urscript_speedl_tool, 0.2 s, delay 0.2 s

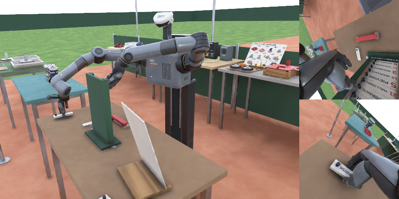R -589 584 1407, 0 100 -2, -46 2 89, 27, tips 16 25 124, 25 68 125, 6 68 125, -14 43 57. L -236 342 1207, -69 56 -46, 14 -52 -84, 44, tips 17 -16 124, 26 -77 125, 6 -77 125, -13 -40 66. Base. Camera 612, -1 34 94, 100 3 0

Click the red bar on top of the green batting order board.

speedl(in_tool([-0.079, -0.079, -0.136, 0.48, 0.14, 0.46]), a=5) # right
rq_move(223) # right
set_thumb([0.000, 0.000, 0.000]) # right
set_index([0.000, 0.000, 0.000]) # right
set_middle([0.000, 0.000, 0.000]) # right
set_ring([0.000, 0.000, 0.000]) # right
speedl(in_tool([-0.001, -0.074, 0.016, 0.15, -0.09, -0.68]), a=5) # left
rq_move(137) # left
set_thumb([0.000, 0.000, 0.000]) # left
set_index([0.000, 0.000, 0.000]) # left
set_middle([0.000, 0.000, 0.000]) # left
set_ring([0.000, 0.000, 0.000]) # left
set_base([0.000, 0.000, 0.00])
